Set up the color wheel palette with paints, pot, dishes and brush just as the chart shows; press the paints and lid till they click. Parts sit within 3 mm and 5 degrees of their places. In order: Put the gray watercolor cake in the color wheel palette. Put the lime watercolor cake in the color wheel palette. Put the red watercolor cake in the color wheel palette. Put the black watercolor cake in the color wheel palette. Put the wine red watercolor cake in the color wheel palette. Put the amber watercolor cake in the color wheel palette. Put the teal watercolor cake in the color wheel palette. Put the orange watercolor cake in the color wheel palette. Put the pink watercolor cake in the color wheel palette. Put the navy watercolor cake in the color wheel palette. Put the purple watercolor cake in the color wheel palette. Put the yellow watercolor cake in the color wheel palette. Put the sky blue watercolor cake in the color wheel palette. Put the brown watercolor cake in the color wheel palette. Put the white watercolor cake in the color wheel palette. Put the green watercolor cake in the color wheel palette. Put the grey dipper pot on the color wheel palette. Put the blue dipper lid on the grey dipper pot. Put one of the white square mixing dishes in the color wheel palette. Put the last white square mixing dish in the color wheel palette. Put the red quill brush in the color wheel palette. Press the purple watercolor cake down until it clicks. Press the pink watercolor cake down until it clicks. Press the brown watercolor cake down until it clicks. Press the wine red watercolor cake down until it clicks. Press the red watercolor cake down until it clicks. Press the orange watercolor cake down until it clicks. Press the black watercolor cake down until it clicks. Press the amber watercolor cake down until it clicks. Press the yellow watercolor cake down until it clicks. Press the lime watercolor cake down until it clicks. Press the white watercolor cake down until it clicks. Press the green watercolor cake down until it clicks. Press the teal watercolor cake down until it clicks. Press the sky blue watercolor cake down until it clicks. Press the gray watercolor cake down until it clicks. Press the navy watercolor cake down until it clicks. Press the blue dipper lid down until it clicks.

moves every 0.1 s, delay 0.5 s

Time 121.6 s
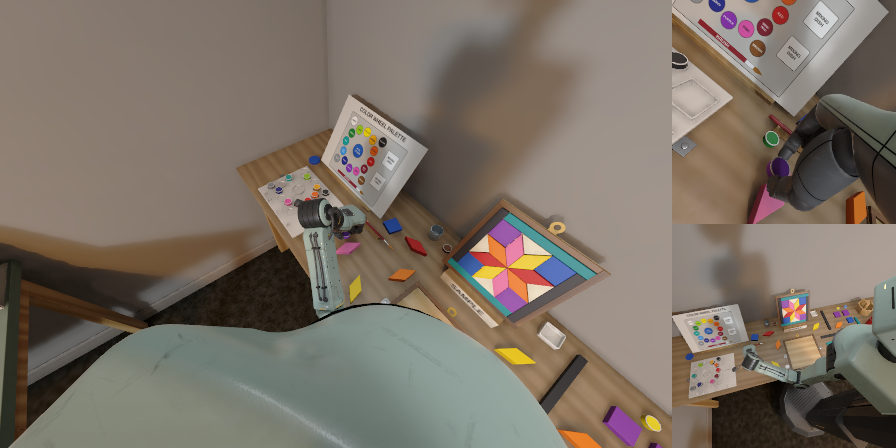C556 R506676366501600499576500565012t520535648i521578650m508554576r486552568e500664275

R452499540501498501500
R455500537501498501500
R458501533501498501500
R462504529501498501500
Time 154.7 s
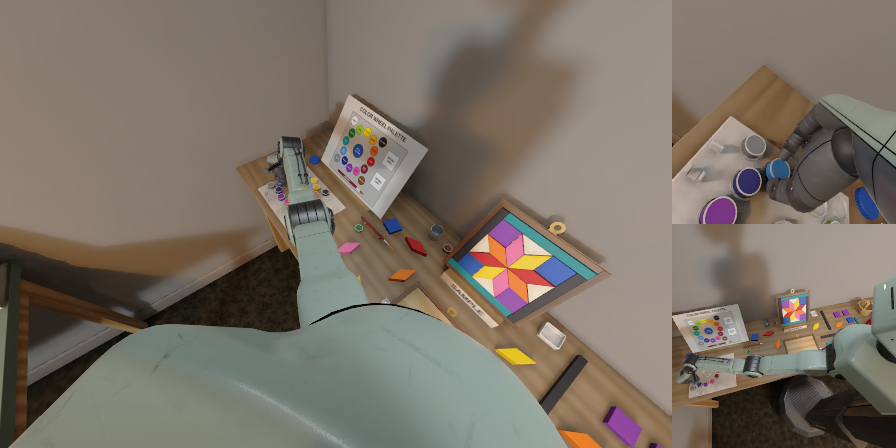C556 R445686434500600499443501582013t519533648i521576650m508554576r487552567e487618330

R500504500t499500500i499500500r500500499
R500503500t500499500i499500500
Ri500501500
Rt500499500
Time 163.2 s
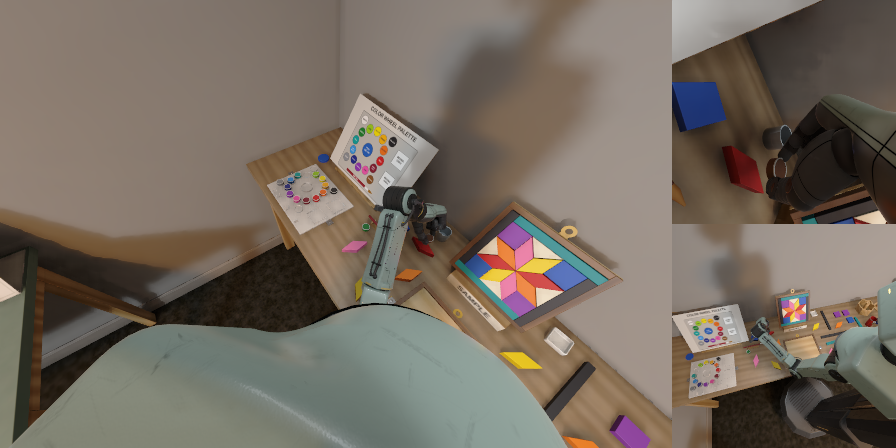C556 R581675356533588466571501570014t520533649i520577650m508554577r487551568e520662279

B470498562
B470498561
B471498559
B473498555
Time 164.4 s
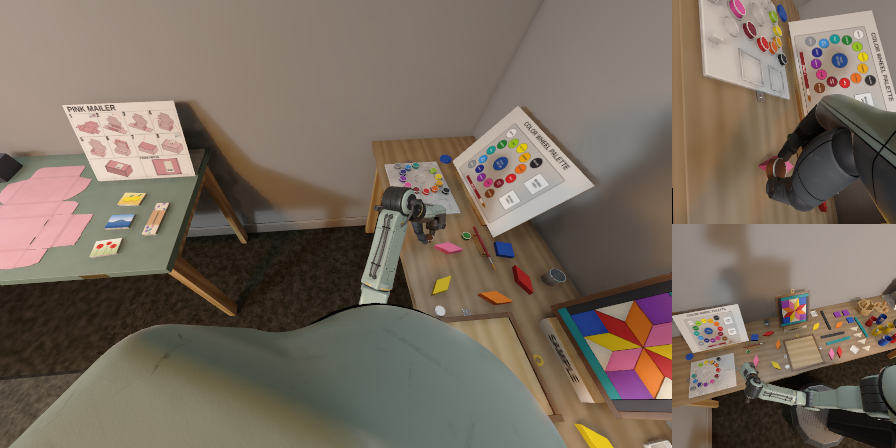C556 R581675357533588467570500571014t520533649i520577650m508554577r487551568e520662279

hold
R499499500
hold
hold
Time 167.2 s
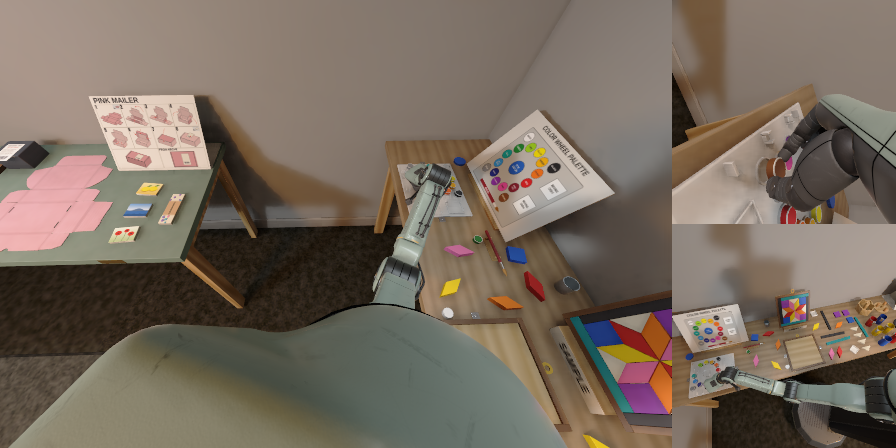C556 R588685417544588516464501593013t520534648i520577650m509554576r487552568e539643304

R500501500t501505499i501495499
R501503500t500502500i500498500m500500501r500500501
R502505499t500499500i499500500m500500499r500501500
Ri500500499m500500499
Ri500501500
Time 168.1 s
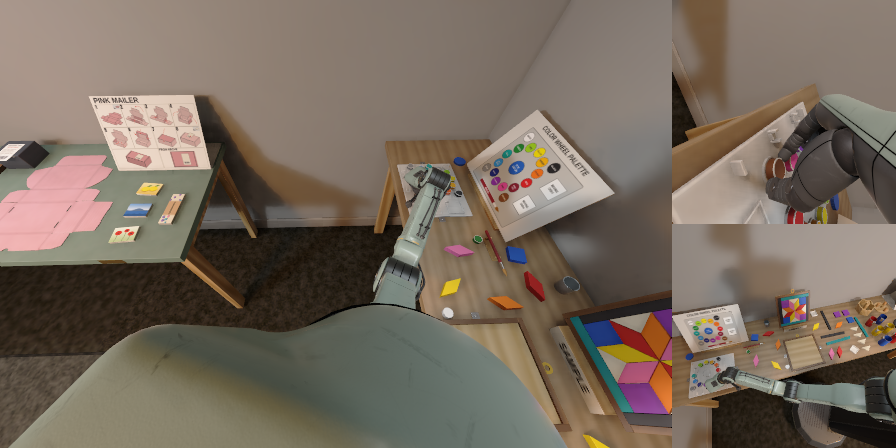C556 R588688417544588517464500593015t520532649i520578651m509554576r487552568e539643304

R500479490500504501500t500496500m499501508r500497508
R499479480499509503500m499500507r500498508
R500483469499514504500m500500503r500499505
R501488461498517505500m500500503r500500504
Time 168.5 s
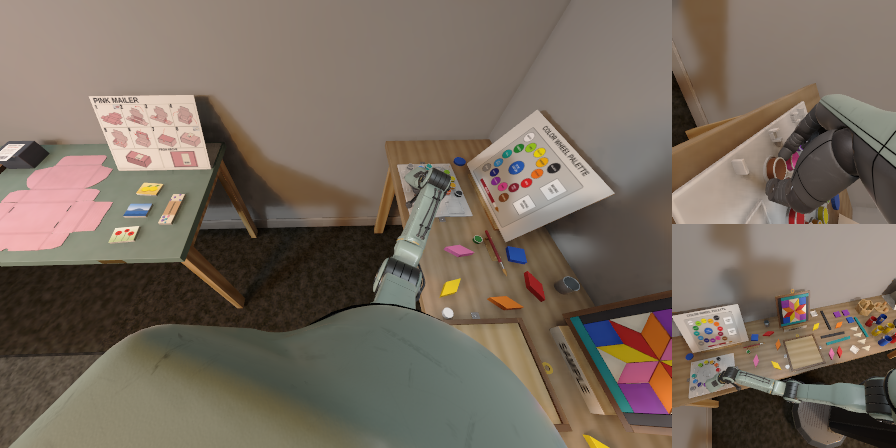C556 R588688416544588517464500593018t520530648i520581650m509554576r487552567e539643304

R501494456498519506500m500500503
R501498454499521506500
R501500452499522506500m500500502
R501500451499522506500m500500502
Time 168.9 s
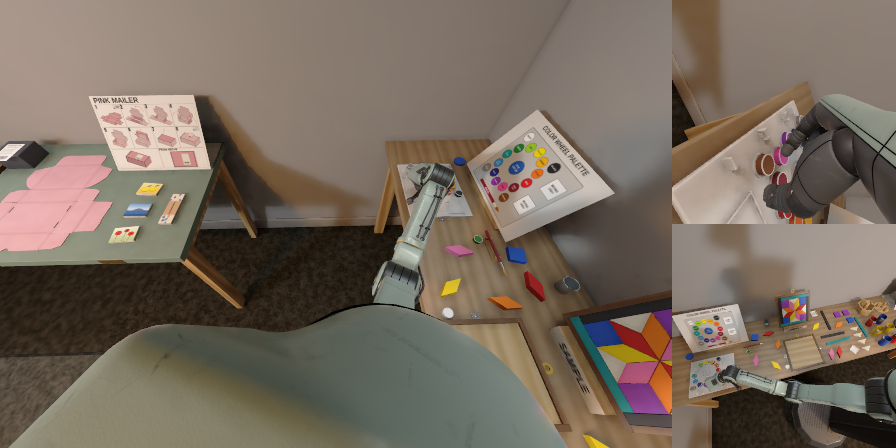C556 R588679410543589513473499596027t520525648i519588650m508553585r487548577e537647299

R501500451499522506500m500500502
R501501451500521506500
R502501451501521506500
R502501451501521505500
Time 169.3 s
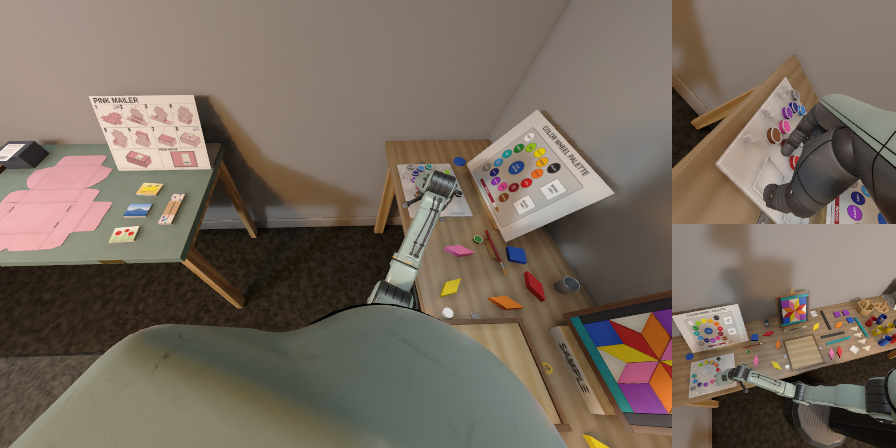C556 R588677390537593501502499600027t520525648i519588650m508553587r487549580e533656288

R501500451501521505500
R501500451501522505500
R502500451502522505500
R502501451503521505500
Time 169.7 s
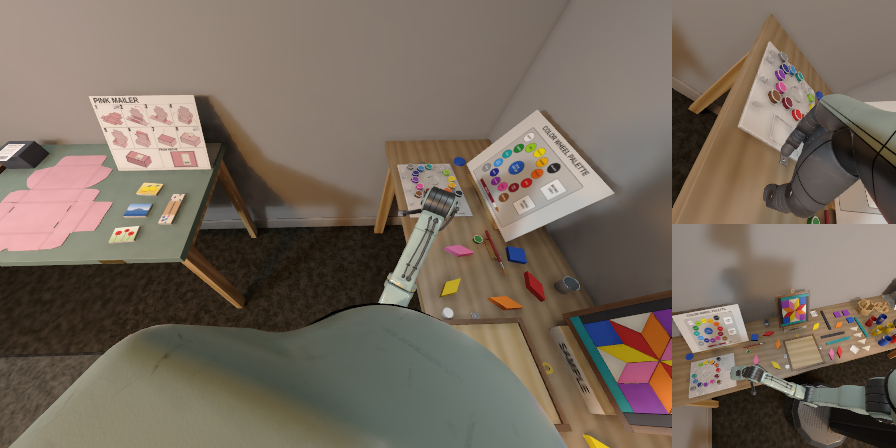C556 R588677368526596492533499594027t520525648i519588650m508552589r487549580e528662276

R501501450503521505500
R501500450503522504500
R501500450503522503500
R501501450504521503500
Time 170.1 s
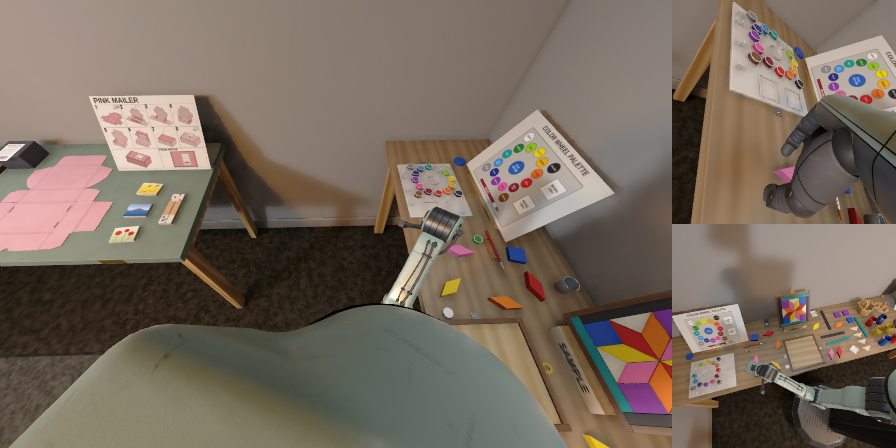C556 R588676349517598489558499581027t520525648i519588650m508552589r487549580e524665268

R501504451504520503500
R501508454504519502500
R500512462503516502500
R500514471502512501500
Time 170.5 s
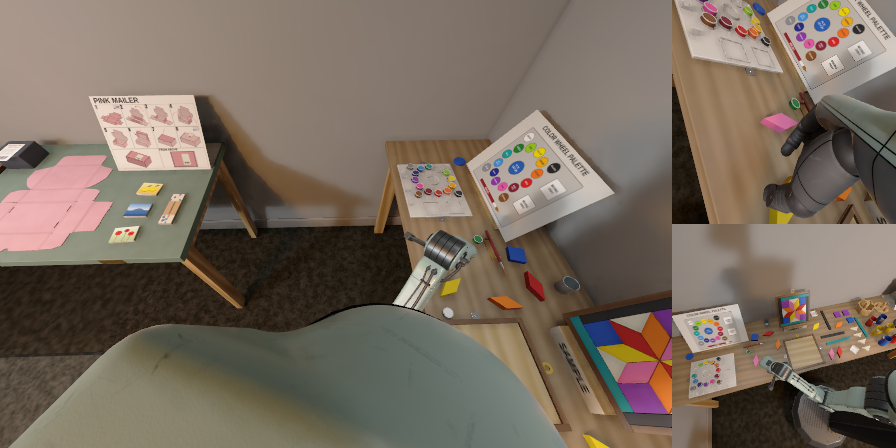C556 R587676328507599492581499558027t520525648i519588650m508552589r487549580e518668256

R500515484501507500500
R500513493500503500500
R500508498499501500500
hold
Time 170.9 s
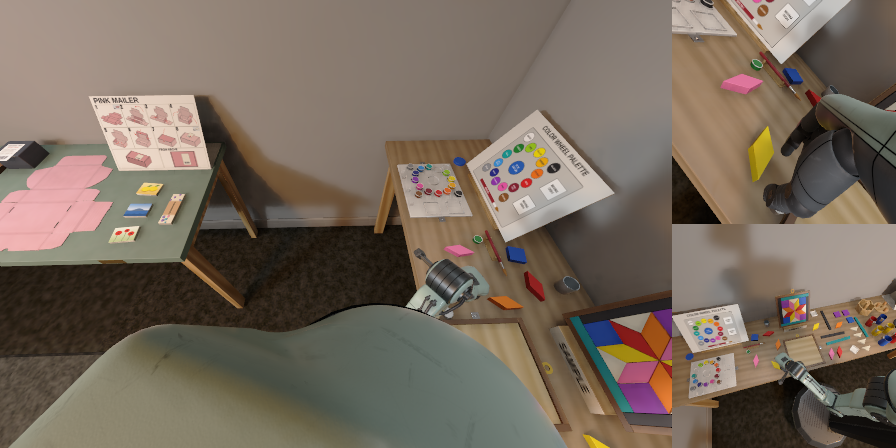C556 R587679305501600499596500529027t520525648i519588650m508552589r487549580e506669242

hold
hold
R502509499t500503500i501494499
R503517498t500505500i501493499
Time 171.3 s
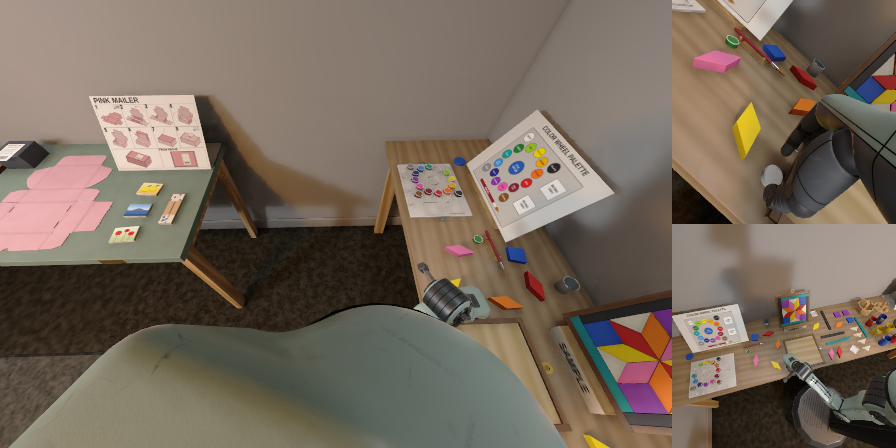C556 R587684299500600501598500520027t520525648i519588650m508552589r487549580e502669238

R502515498i501494500
R501508499t500504500i500496500
R500504500t500503500i500496500
Rt500503500i500495500
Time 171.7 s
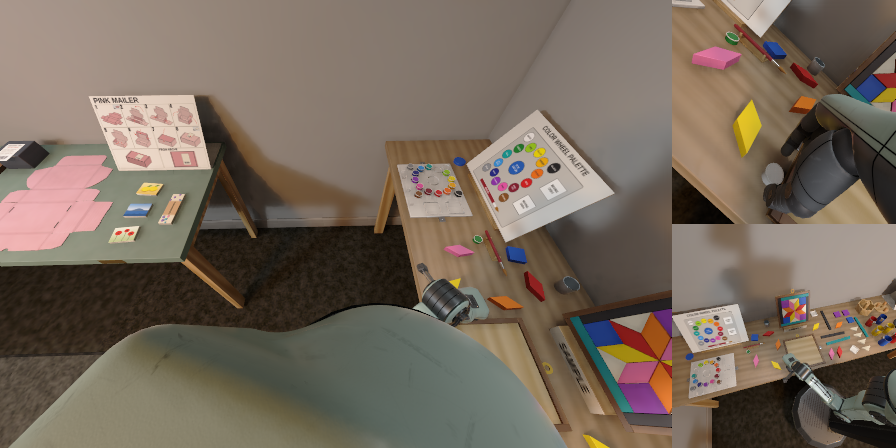C556 R587685299500600500598500520027t520525648i519588650m508552589r487549580e502669238

Rt500504500
Rt500504500i501495500
Rt500504500i501494500
Rt500504499i501493498m500500499r500500499
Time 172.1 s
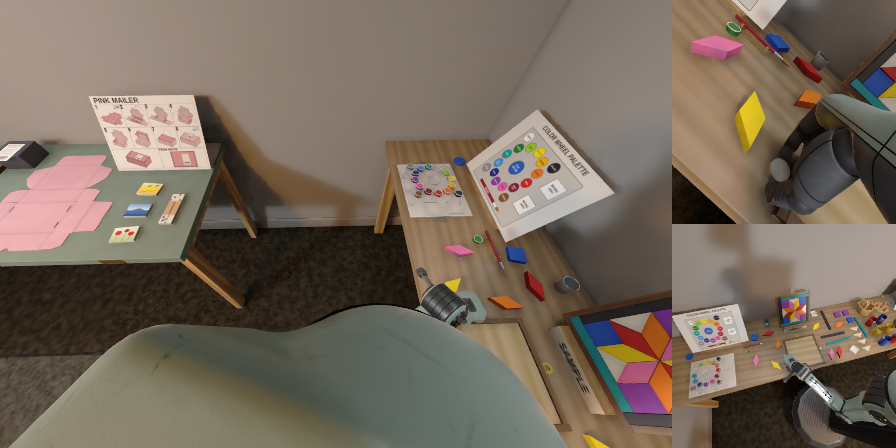C556 R588690298500600500598500520018t520530649i520581650m508553589r487549580e500669237

R499500500t501509498i502488497m500500496r500500496
R500495500t501514496i502484495
R501486500t501515496i502486496m500500496r500500496
R505476502t501516496i502485496m500500496r500500497
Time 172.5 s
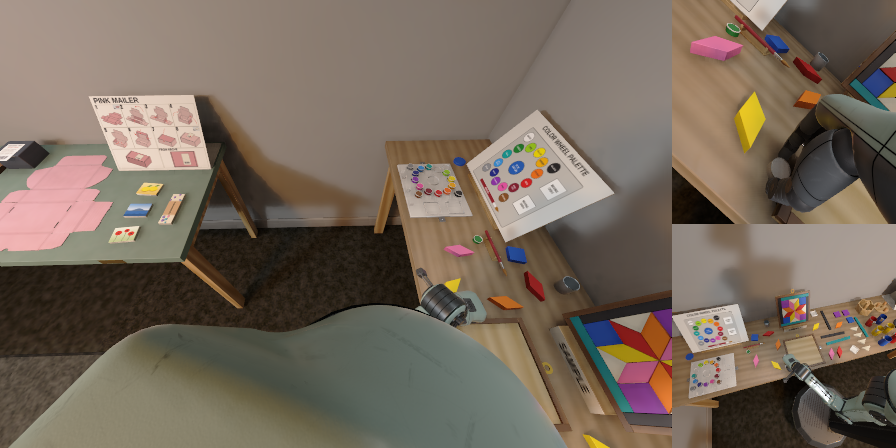C556 R588690298500600500598499520014t520533649i520579651m508553589r487549580e500669236

R509470504m500500496r500500497
R516473507m500500496r500500497
R521480509m500500496r500501497
R522489509
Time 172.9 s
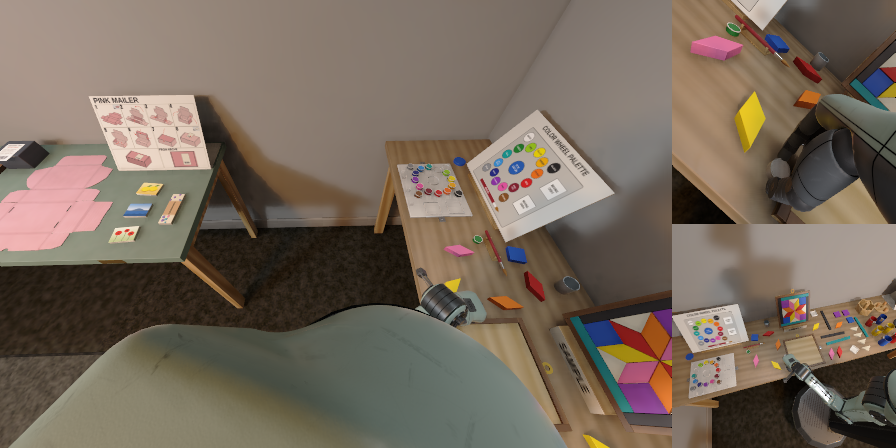C556 R588689298500600500598500520012t520533649i521577650m508553586r487549576e501669237

R520495508t502516496m500500497r500501497
R512499505m500501497r500501497
hold
hold
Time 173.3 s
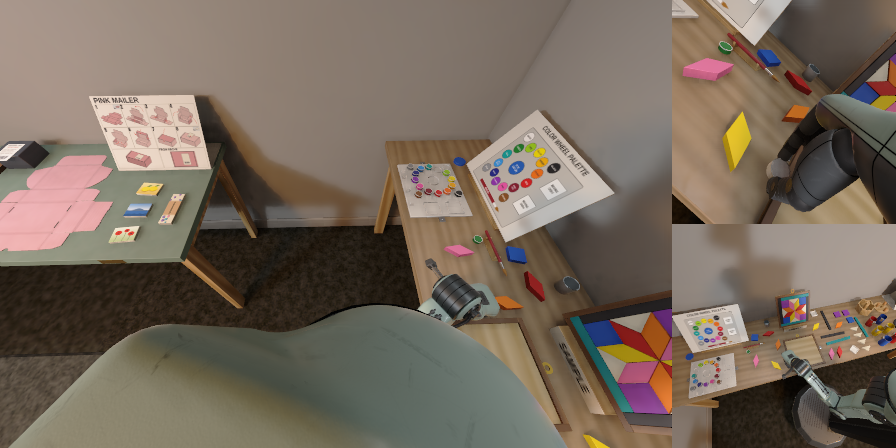C556 R592678300500600500598500520012t519534649i521577650m508553582r487549573e508669244

Rm500500499r500501499
hold
hold
B502500501
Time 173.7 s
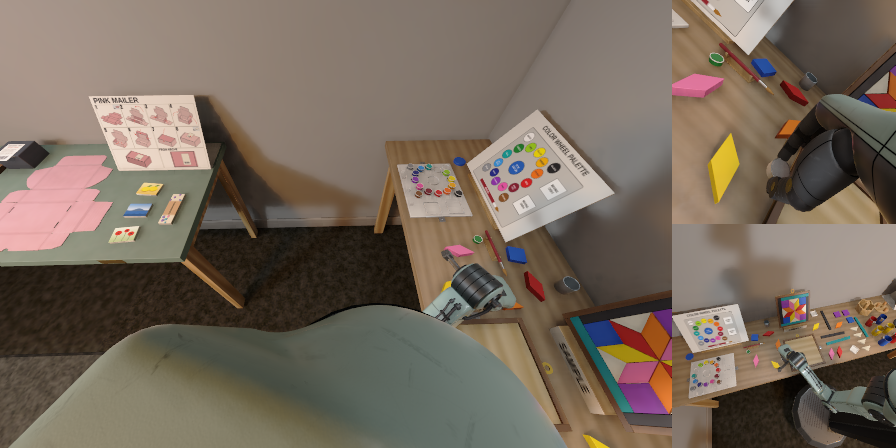C556 R600675303499600500598501520012t519534649i521577650m508553578r487550569e517669250

B509500505
B518500511
B527500517
R501501502 B536501522
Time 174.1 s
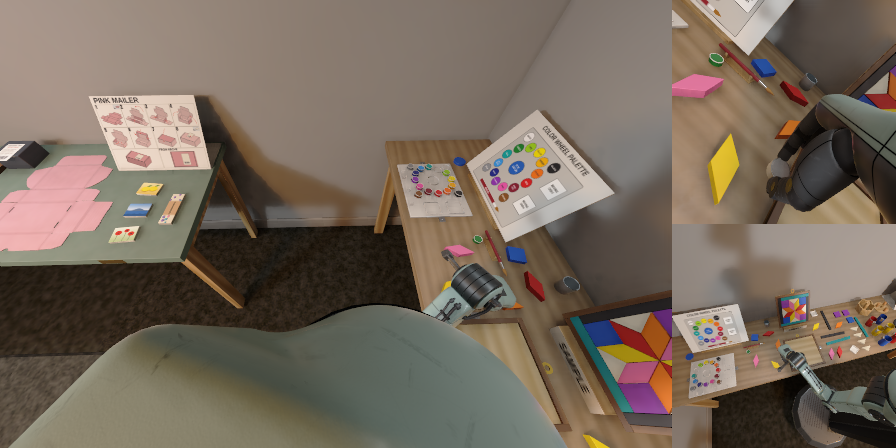C556 R600675303500600500598500520013t519534649i521577650m508554576r487551567e516669250

B543501526
B549501528
R500500501 B554501532
B558502536
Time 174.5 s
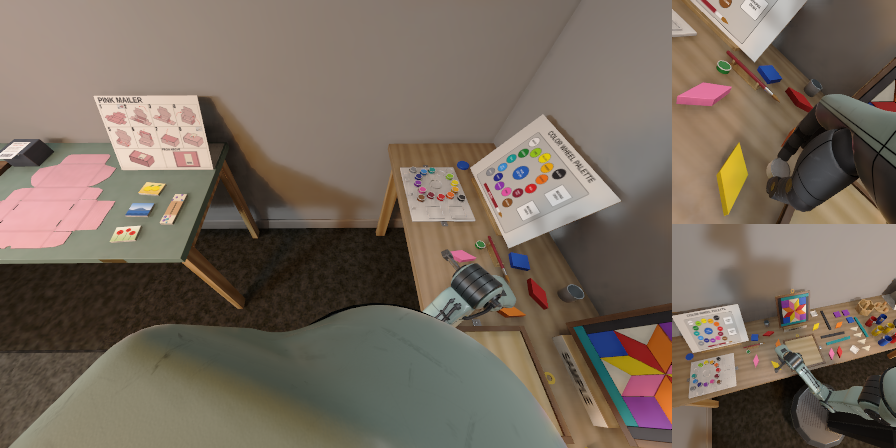C556 R600675303500600501598500520013t519534649i521577650m508554576r487551567e516669249

B559502538
R499500501 B559502536
B558502535
Rt503516496 B555502534
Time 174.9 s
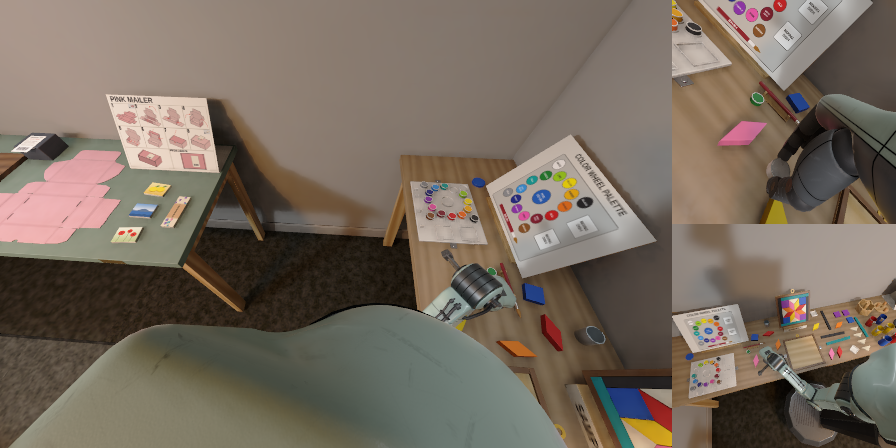C556 R600675303500600500598500520013t519534649i521577650m508554576r487551567e515669248

R500500500 B550502531
B544501527
B537501522
B529501518
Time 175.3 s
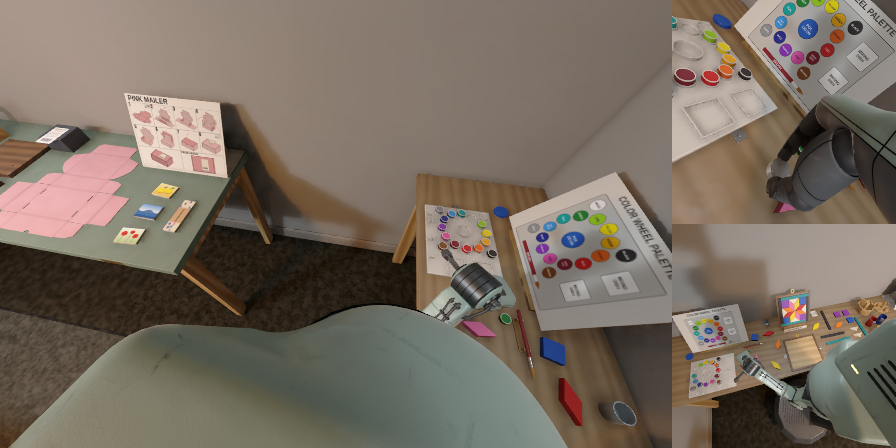C556 R600675303500600500598500520013t519534649i521577650m508554576r487551567e515669247

R500499498 B520500513
B511500506
hold
hold
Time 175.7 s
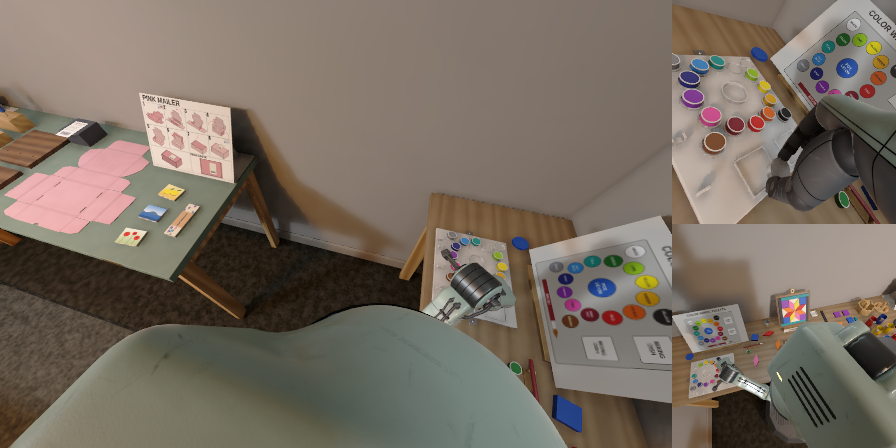C556 R600675303500600500598500520013t520534649i521577650m508554576r487551567e516669250

hold
hold
hold
hold
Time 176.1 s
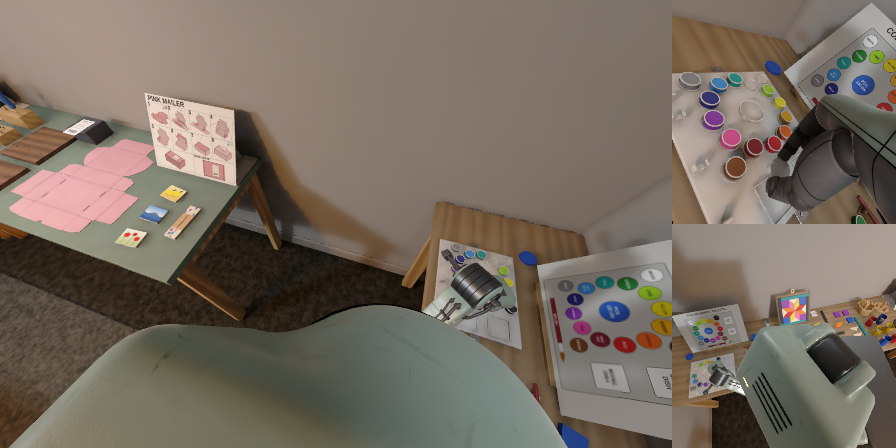C556 R600675303500600500598500520013t520534649i521577650m508554576r487551567e516669250

hold
R501493500
R504488503
R514491511
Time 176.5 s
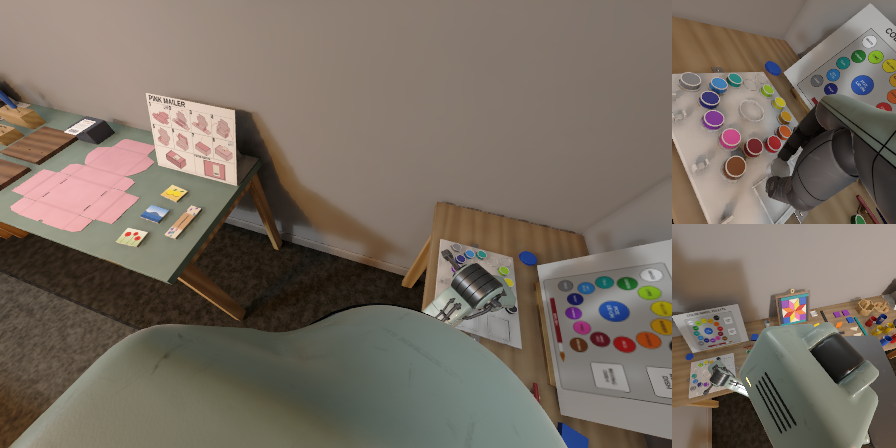C556 R600675303500600500598500520013t520534649i521577650m508554576r487551567e516669250

R525498520
R537502528
R544504533
R549505537
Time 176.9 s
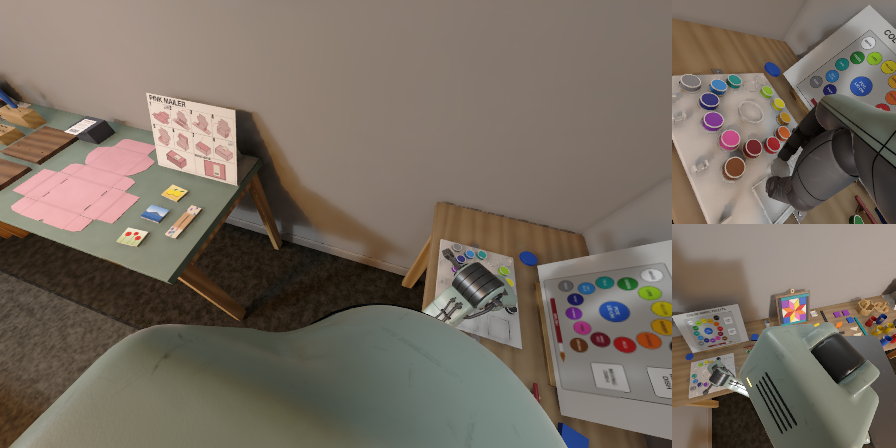C556 R601673303500600500598500520013t520534649i521577650m508554576r487551567e519668252

R550506538
R549507537
R548507536
R543510533
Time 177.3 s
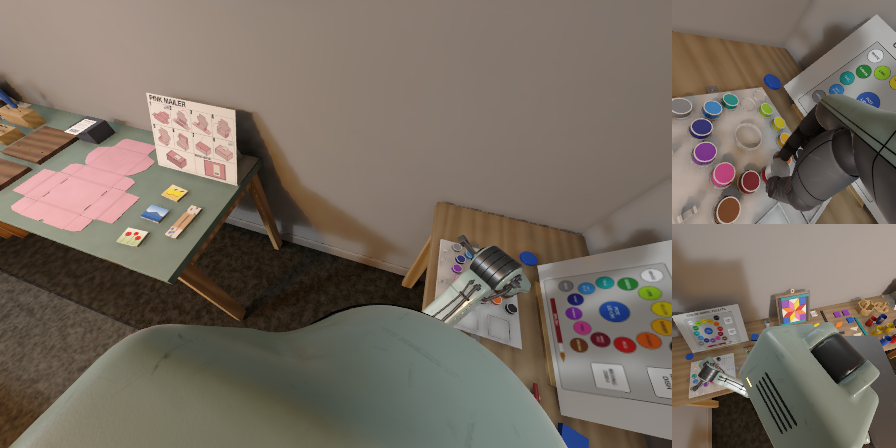C556 R616673315499600500598501520013t520534649i521577650m508554576r487551567e532665262

R537514528
R525518519
R514520510
R506516504
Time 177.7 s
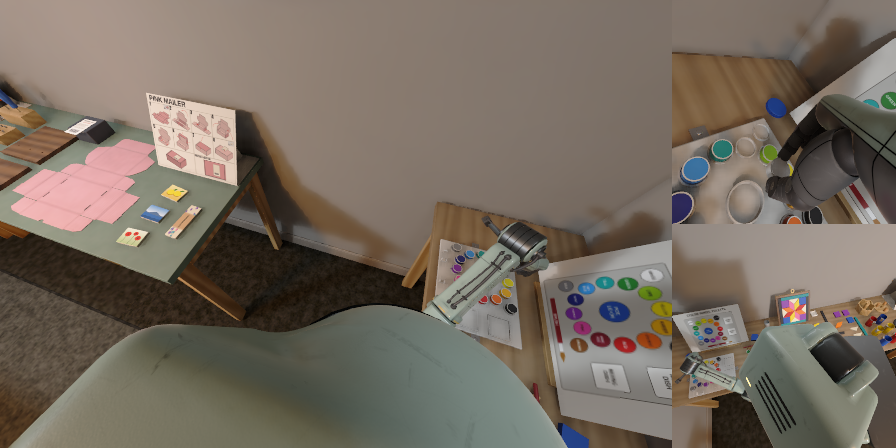C556 R638676331498600499598502520013t520534649i521577650m508554576r487551567e548656274

R501510501
R499505500
hold
hold
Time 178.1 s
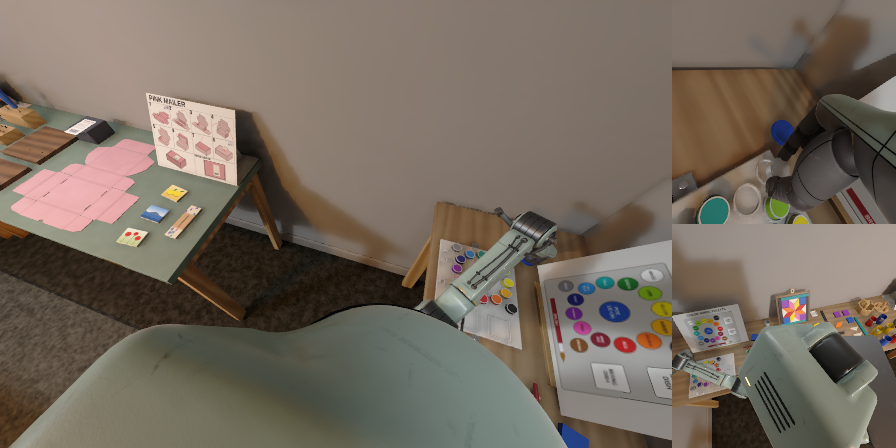C556 R649683339499600499598502520013t520534649i521577650m508554576r487551567e555650279

R500503500t502513497i502488497
R500505500t501505499i501495499
R500504500t500499500i500501500
hold
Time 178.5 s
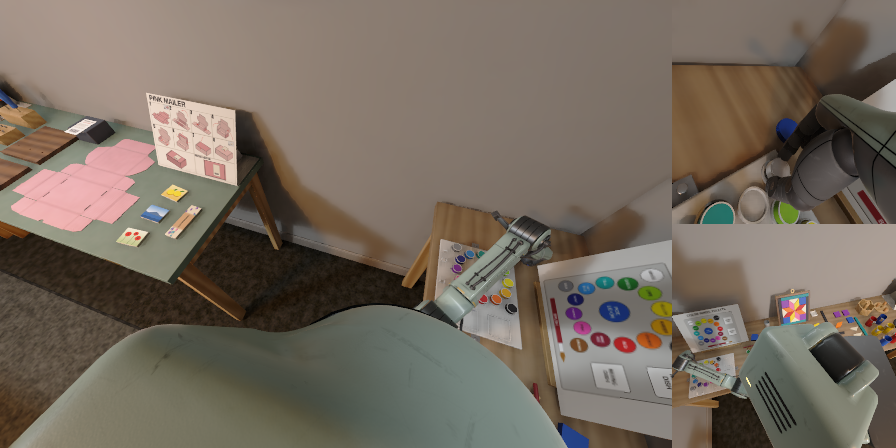C556 R650686340500600500598500520013t520534649i521577650m508554576r487551567e555651279

Rt500499500
R500499500t500498500i500500499
R500492500t500496500i500502500
R499484498t500492500i499507499m500499503r500499503
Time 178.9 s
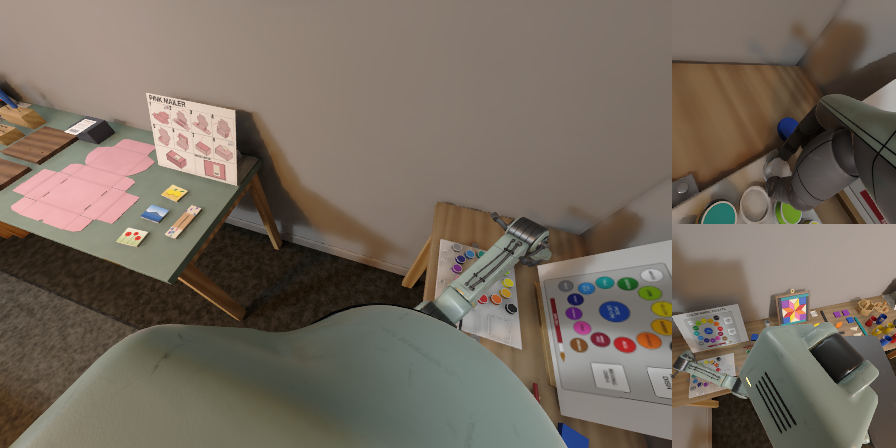C556 R650688340500600500598500520014t521533649i521578651m508554576r487551567e555651279

R496479489500498500500t499491500i498510500m500499507r500499506
R493478477500496500500t499495500i499507500m500501508r500499506
R488483462500494500500i500503500m500500507r500499507
R484490450500492500500m500500507r500499506
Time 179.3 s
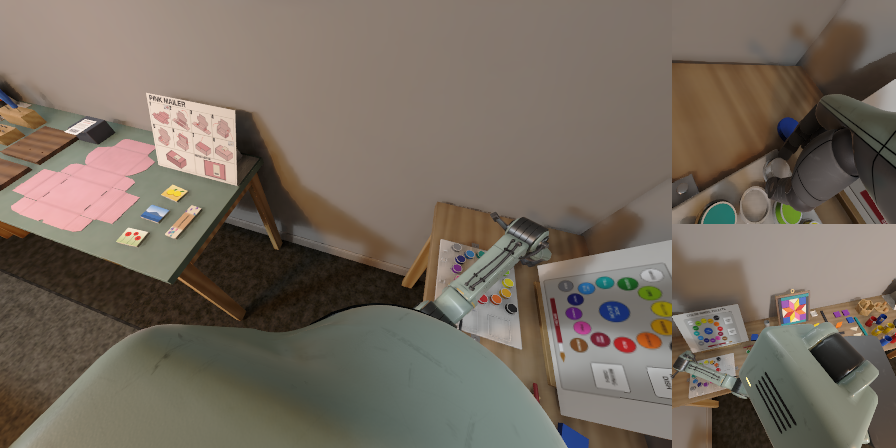C556 R650687340500600500598500520015t521532649i521579650m508554576r487551567e555651279

R482496442500491501500i500499500m500500503r500498505
R481499438499490501500m499500503r500499503
R480501438499490501500
R480501438499490501500
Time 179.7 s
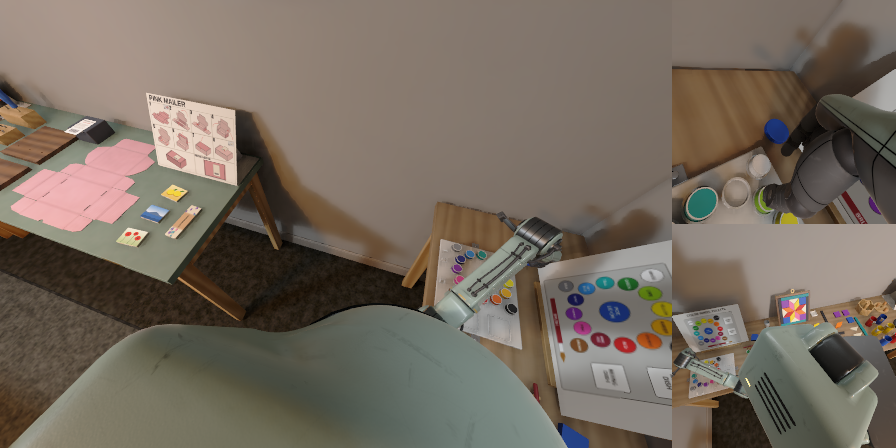C556 R647678330501600500597499525028t520524649i519588650m508554584r487550574e553654274

R480501437500490501500m500500501
R480501437500490501500
R480501437499490501500
R480501438499490501500m500500501
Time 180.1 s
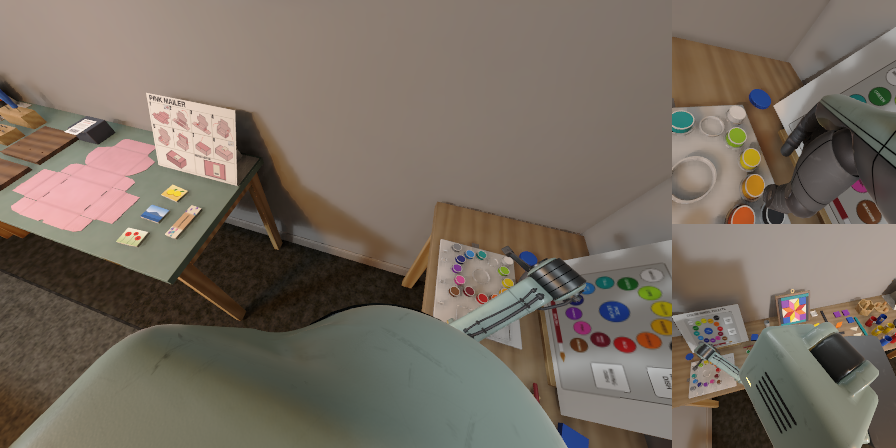C556 R640676308501600500593499537027t520524649i520588650m508553588r487548579e546660262

R481503440499490501500
R482506443499490501500
R485511454499492501500
R489516466499495501500
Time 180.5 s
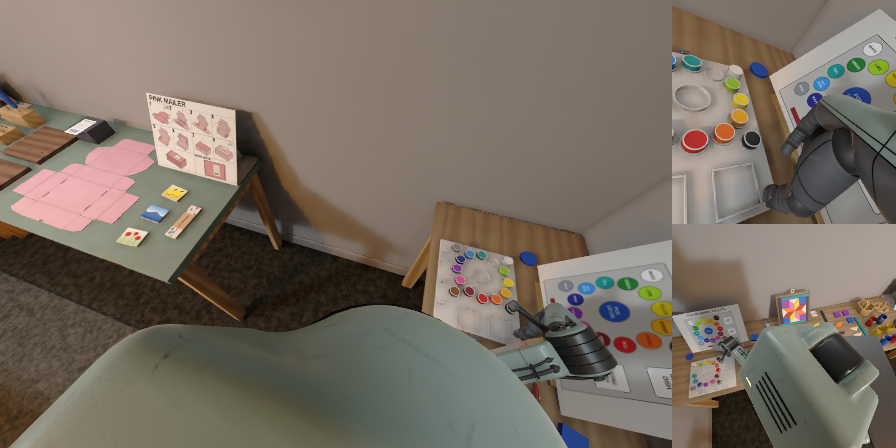C556 R629676277501600501585499552027t520524649i520588650m508553589r487548579e534666247

R494517481499497501500
R497514493
R499508498
hold
